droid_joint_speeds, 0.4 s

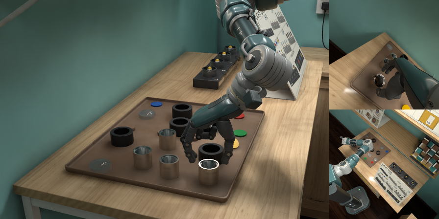R joints 73 62 -93 105 43 -90 116, 521 -346 61, 0 -1 -100, 41 -91 1, 52, tips 15 14 125, 24 80 125, 6 80 126, -10 40 66, -21 39 60. Torso joints 777. Base. Camera 1167 64 494, -71 -58 -39, -62 78 -3

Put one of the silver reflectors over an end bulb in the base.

[-0.07, -0.03, -0.02, -0.06, -0.05, 0.07, 0.03, 0.46, 0.000, 0.000, 0.000, 0.000, 0.000, 0.000, 0.000, 0.000, 0.000, 0.000, 0.000, 0.000, 0.000, 0.000, 0.000, 0.000, 0.000, 0.000, 0.000]
